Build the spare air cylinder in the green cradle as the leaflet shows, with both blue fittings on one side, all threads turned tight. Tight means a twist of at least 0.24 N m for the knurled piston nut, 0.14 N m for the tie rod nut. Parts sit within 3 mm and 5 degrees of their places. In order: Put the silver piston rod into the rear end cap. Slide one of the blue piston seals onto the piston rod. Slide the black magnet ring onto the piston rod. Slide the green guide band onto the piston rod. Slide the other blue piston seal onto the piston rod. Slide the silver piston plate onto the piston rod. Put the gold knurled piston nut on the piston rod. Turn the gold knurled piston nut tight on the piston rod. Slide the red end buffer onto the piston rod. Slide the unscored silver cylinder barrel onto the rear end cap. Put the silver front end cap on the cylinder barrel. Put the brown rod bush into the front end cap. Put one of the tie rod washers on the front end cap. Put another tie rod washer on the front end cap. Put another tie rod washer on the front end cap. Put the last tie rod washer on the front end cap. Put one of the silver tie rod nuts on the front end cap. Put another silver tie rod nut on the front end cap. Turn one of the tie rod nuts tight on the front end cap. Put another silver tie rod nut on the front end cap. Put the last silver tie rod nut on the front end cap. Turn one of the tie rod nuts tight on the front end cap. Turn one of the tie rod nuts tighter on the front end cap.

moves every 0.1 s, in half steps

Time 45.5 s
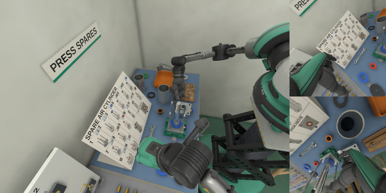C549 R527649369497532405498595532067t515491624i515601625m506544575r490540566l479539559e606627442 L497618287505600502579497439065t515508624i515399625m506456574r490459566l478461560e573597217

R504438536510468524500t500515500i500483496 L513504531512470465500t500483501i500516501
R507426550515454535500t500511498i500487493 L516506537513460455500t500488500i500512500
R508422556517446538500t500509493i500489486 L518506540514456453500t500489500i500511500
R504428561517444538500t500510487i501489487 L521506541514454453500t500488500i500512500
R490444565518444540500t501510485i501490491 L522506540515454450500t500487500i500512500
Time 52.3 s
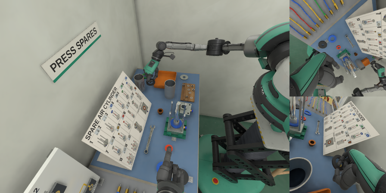C549 R497650417500600500426500432002t518534606i518557608m506545563r490543556l478542551e595617440 L507619286526505596501400505013t515473625i515434626m506456574r490460566l479461560e576602216

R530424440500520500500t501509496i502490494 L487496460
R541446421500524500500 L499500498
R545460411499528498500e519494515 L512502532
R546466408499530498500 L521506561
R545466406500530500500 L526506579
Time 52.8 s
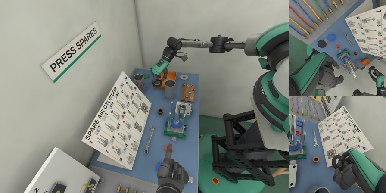C549 R509637395500600501412500452002t518534606i518557608m506545563r490543556l478542551e600615444 L509620293527505596501400505013t515473625i515434626m506456574r490460566l479461560e576602216

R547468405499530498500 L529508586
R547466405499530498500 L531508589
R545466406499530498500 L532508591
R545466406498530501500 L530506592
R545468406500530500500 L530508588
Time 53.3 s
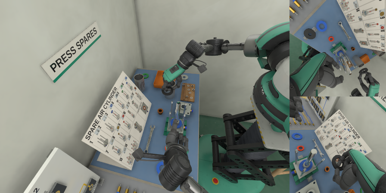C549 R521628368500600500402500479002t518534606i518557608m506545563r490543556l478542551e592615438 L518622317527505596501400505013t515473625i515434626m506456574r490460566l479461560e572609220

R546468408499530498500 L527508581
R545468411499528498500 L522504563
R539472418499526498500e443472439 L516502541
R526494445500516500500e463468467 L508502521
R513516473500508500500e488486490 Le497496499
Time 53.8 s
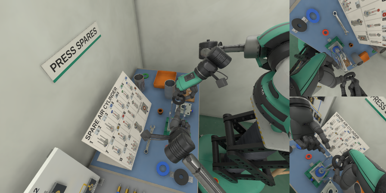C549 R530624348500600501400500500002t518534606i518557608m506545563r490543556l478542551e578610424 L522623330527505596501400505013t515473625i515434626m506456574r490460566l479461560e568615225

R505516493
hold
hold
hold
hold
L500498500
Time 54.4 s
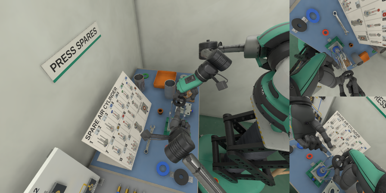C549 R531625348500600500400500501002t518534606i518557608m506545563r490543556l478542551e578610424 L522623330527505596501400505013t515473625i515434626m506456574r490460566l479461560e568614225

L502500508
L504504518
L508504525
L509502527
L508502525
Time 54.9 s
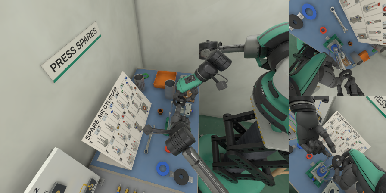C549 R531625348500600500400500501002t518534606i518557608m506545563r490543556l478542551e578610424 L524624335527505596501400505013t515473625i515434626m506456574r490460566l479461560e566616227

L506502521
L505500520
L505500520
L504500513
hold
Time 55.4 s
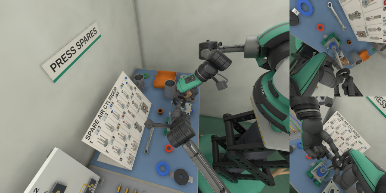C549 R531625348500600500400500501002t518534606i518557608m506545563r490543556l478542551e578610424 L525624340527505596501400505013t515473625i515434626m506456574r490460566l479461560e563618230

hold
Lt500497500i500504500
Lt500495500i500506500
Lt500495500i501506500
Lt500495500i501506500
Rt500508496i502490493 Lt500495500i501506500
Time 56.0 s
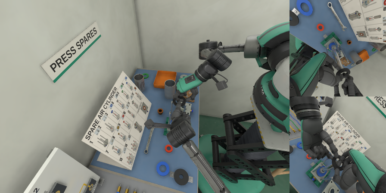C549 R531625348500600500400500501002t518534606i518557608m506545563r490543556l478542551e578610424 L525624340527505596501400505004t515468625i516441626m506456574r490460566l479461560e564618230

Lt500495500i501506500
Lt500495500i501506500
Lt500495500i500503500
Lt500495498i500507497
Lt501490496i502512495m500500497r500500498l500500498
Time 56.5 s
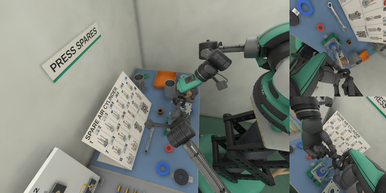C549 R531625348500600500400500501002t518534606i518557608m506545563r490543556l478542551e578610424 L525624340527505596501400505000t515463625i516444627m506456574r490460566l479461560e564618230

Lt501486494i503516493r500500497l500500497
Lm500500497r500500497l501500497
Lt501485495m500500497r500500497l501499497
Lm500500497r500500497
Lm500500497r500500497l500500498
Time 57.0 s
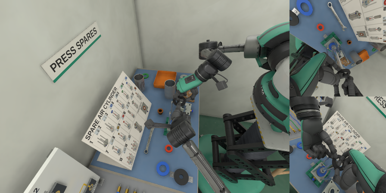C549 R531625348500600500400500501002t518534606i518557608m506545563r490543556l478542551e578610424 L525624340527505596501400505000t515463624i516446625m506456569r490460561l479460555e563618230

Rt500505498i502493496 Lm500500497r500500497l500500498
Rt500502499i501498499
Rt500499500i500501500 Lm500500497r500499498l500499498
Rt500498500
Rt500497500i499502500 Lm500500497r499499498
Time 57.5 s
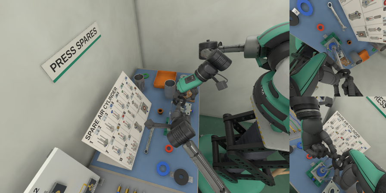C549 R531625348500600500400500501004t518533606i519558608m506545563r490543556l478542551e578610424 L525624340527505596501400505000t515463624i516446625m506456565r491460558l479460552e564618230

Rt500497500i499503500m500500501
Rt500496500i499507500m500499505r500500503l500500503 Lt503485495m500499498r500499499l500499499
Rt500498500m500500506r500498506l501498505
Rm500500506r500496505l501497506
Rm500500506r500498505 Lr499499499l500499499
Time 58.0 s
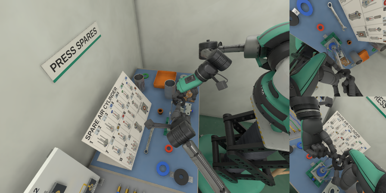C549 R531625348500600500400500501011t518529606i517565608m506544569r490541561l479540556e578610424 L525624340527505596501400505000t515463624i516447625m506455562r490459557l478459551e564618230

R500498500m500499505r500501503l500500502
R500486500r500501503l500500502e495480503
R501472502r500500502e493460508
R505460515e499454516
R509456527r500499501e507450528 L500500500
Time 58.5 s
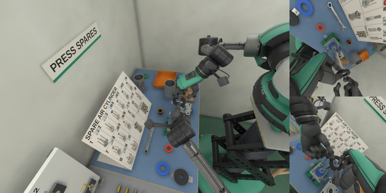C549 R531620349500600500400500501011t518529606i517565608m506543574r490541565l478539559e577604426 L525624340527505596501400505000t515463624i516447625m506455562r490458556l478458551e563618230

R510458533e513458530 L500512500
R507468532t500499500i500501500e515468526 L500524500
R499490534e521484528 L499534498
R487514542502502499500 L499544498
R476532559502504499500 L500554500
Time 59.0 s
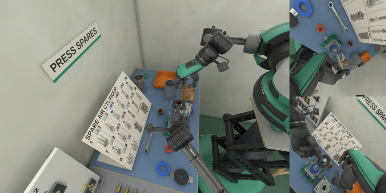C549 R531615359500600500400500502012t518528606i517566608m506543574r490540566l478539559e582597435 L525632339527505596501400505000t515463624i516447625m506455562r490458556l478458551e565620229

R467542577500506500500 L499564503
R465546587500506500500 L499570503
R466548589500506500500 L500570500
R465548587500506500500 L501570497
R465546587501506502500 L502568499
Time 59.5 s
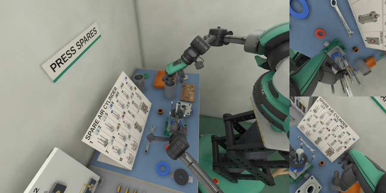C549 R522627382501600500400501507012t518528606i517566608m506543574r490540566l478539559e596604446 L525650340527505596501400505000t515463624i516447625m506455562r490458556l478458551e569625230

R465546587501506502500e546506529 L500558500
R465548587500506500500e541504524 L500544500
R465548587500506500500 L500524500
R465548587500506500500
R465548587501506502500
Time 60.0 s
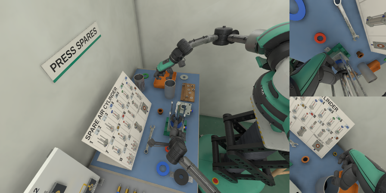C549 R512641407501600500401501512012t518528606i517566608m506543574r490540566l478539559e606606451 L525661340527505596501400505000t515463624i516447625m506455562r490458556l478458551e570628231

R465548587501506502500
R465548587501508502500
R463546588
R463548588500506500500
R464546585500506500500
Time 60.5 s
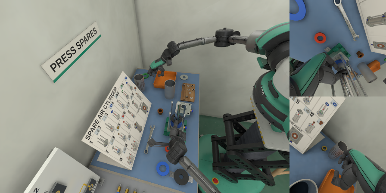C549 R503654431501600500402501518012t518528606i517566608m506543574r490540566l478539559e608609451 L525660340527505596501400505000t515463624i516447625m506455562r490458556l478458551e570628231

R464546585501506502500e487506491 L500500500
R464548585499506503500e479506488 Li502513495r500499500
R464548585499508503500
R462548586501506502500
R462546584500506500500
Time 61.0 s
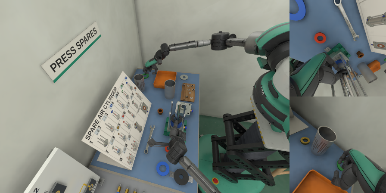C549 R493667455500600500403500524012t518528606i517566608m506543574r490540566l478539559e601612447 L525661340527505596501400505000t515463624i516446626m506455562r490457556l478458551e570628231

R465544578500506500500
R476540555501504502500
R485534528
R494518510
R498504501
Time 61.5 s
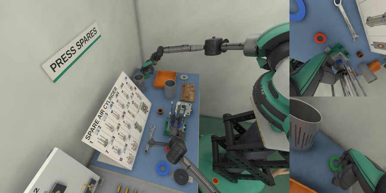C549 R488677468501600500404501526012t518528606i517566608m506543574r490540566l478539559e591614438 L524661340527505596501400505000t515463624i516446626m506455562r490457556l478458551e570628231

hold
hold
L501498502495500503500t503488496i502511496
L501498502488500504500t503490497i502509497
L501498502484500504500t502491497i501508497
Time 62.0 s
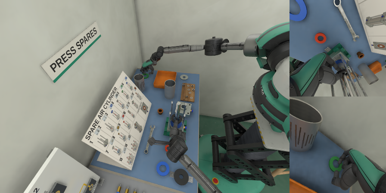C549 R488677468500600500404500526012t518528606i517566608m506543574r490540566l478539559e591614438 L525661340526510596503400509000t515463624i517446626m506455562r490457556l478458551e569628232

L503498501484500504500t502492498i501507498m500500501l500500501
L504496503485500505500t502493498r500500501l501501501
L501498502485500505500t501494498i501506498m500501502l501501502
L501498502486500503500m500501502r500501502
L501498502486500503500t501494498m500501502
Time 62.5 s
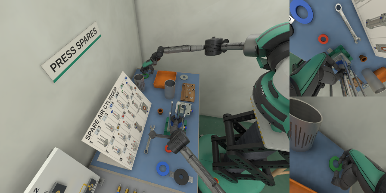C549 R488677468500600500404500526012t518528606i517566608m506543574r490540566l478539559e591614438 L525661340526525593507403524000t516463624i516446626m506456564r490458557l478459552e566626233

L501498502485500505500i501505498m500500502r500500502l500501501
L501498502485500505500m500500502r500500501l500501501
L502502504488500504500t501495499r500500501
L501506502494500501500m500500501l501500501
L502506499
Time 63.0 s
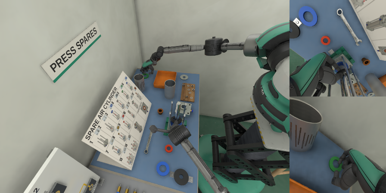C549 R488677468500600500404500526012t518528606i517566608m506543574r490540566l478539559e591614438 L525662340525536590510407534000t516463624i516445626m506456567r490458559l478460554e563625235

L500502496m500500501r500500501
L499500494
L498500492
L499504494
L500510496
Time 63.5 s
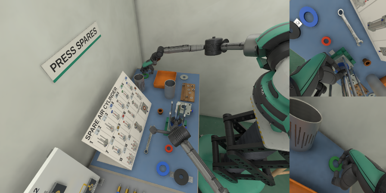C549 R488677468500600500404500526012t518528606i517566608m506543574r490540566l478539559e591614438 L525663339525536590510407535000t516464625i516445626m506456568r490458560l479460554e564625235

L499512498
L499512498t500496499i500504499
Lt500499500i500501500
L501500497t500501500i500499500
L500494496t500502500
